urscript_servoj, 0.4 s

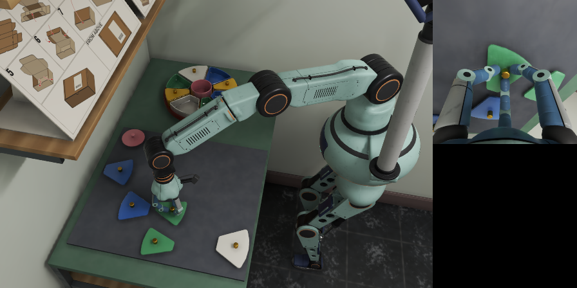R joints -33 71 40 4 67 -52, 551 402 35, -9 8 -99, 13 99 7, 21, tips 0 -18 146, 16 9 147, -16 10 146. Torso joints 308. Base. Camera 265 1047 1177, 14 -63 -77, -98 -21 0
servoj([-0.5735, 1.2321, 0.6999, 0.0760, 1.1676, -0.9036])
rq_move(217)
set_thumb([0.000, -0.018, 0.146])
set_index([0.016, 0.009, 0.147])
set_middle([-0.016, 0.010, 0.146])
set_torso([0.308])
set_base([0.000, 0.000, 0.0000])

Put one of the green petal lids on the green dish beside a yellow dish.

servoj([-0.5734, 1.2365, 0.6963, 0.0775, 1.1669, -0.9053])
rq_move(238)
set_thumb([0.000, -0.010, 0.145])
set_index([0.010, 0.005, 0.145])
set_middle([-0.010, 0.005, 0.145])
